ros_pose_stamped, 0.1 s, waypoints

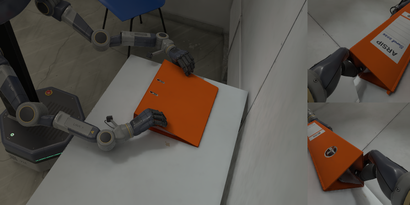R 793 -113 51, 66 55 -51, 24 49 84, 0, tips 15 38 123, 20 55 125, 4 50 124, -13 50 122, -27 51 110. L 804 191 47, 75 -41 -53, -33 46 -82, 0, tips 16 -40 124, 21 -57 126, 4 -52 124, -12 -51 122, -28 -53 109. Camera 964 -787 987, -19 61 -77, 93 37 6
right_pose: {position: {x: 0.7929, y: -0.1130, z: 0.0510}, orientation: {x: 0.276, y: 0.824, z: 0.422, w: 0.258}}
right_gripper: {position: 0.0000}
right_thumb: {thumb_x: 0.0152, thumb_y: 0.0378, thumb_z: 0.1233}
right_index: {index_x: 0.0205, index_y: 0.0554, index_z: 0.1249}
right_middle: {middle_x: 0.0038, middle_y: 0.0502, middle_z: 0.1243}
right_ring: {ring_x: -0.0125, ring_y: 0.0501, ring_z: 0.1220}
right_little: {little_x: -0.0274, little_y: 0.0514, little_z: 0.1096}
left_pose: {position: {x: 0.8041, y: 0.1906, z: 0.0474}, orientation: {x: -0.349, y: 0.801, z: -0.384, w: 0.299}}
left_gripper: {position: 0.0000}
left_thumb: {thumb_x: 0.0156, thumb_y: -0.0400, thumb_z: 0.1241}
left_index: {index_x: 0.0209, index_y: -0.0574, index_z: 0.1256}
left_middle: {middle_x: 0.0041, middle_y: -0.0521, middle_z: 0.1237}
left_ring: {ring_x: -0.0124, ring_y: -0.0508, ring_z: 0.1218}
left_little: {little_x: -0.0280, little_y: -0.0529, little_z: 0.1094}

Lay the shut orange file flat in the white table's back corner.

right_pose: {position: {x: 0.7927, y: -0.1136, z: 0.0487}, orientation: {x: 0.276, y: 0.822, z: 0.421, w: 0.265}}
right_gripper: {position: 0.0071}
right_thumb: {thumb_x: 0.0154, thumb_y: 0.0336, thumb_z: 0.1235}
right_index: {index_x: 0.0206, index_y: 0.0599, index_z: 0.1251}
right_middle: {middle_x: 0.0038, middle_y: 0.0545, middle_z: 0.1244}
right_ring: {ring_x: -0.0126, ring_y: 0.0542, ring_z: 0.1220}
right_little: {little_x: -0.0274, little_y: 0.0556, little_z: 0.1096}
left_pose: {position: {x: 0.8043, y: 0.1909, z: 0.0482}, orientation: {x: -0.349, y: 0.803, z: -0.381, w: 0.298}}
left_gripper: {position: 0.0068}
left_thumb: {thumb_x: 0.0156, thumb_y: -0.0356, thumb_z: 0.1240}
left_index: {index_x: 0.0210, index_y: -0.0613, index_z: 0.1257}
left_middle: {middle_x: 0.0041, middle_y: -0.0563, middle_z: 0.1237}
left_ring: {ring_x: -0.0124, ring_y: -0.0549, ring_z: 0.1218}
left_little: {little_x: -0.0280, little_y: -0.0571, little_z: 0.1094}
